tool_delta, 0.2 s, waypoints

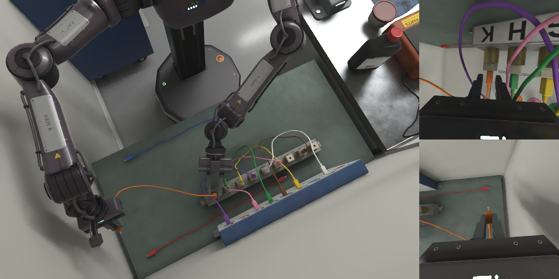R -277 914 -56, 16 93 -34, -90 0 -44, 12. L 13 1036 45, -3 30 -95, 100 0 -3, 26. Base. Camera 1143, 0 98 22, 100 0 0

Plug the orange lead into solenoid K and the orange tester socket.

R500495499500500501488 L493500445500501500500 B500500500
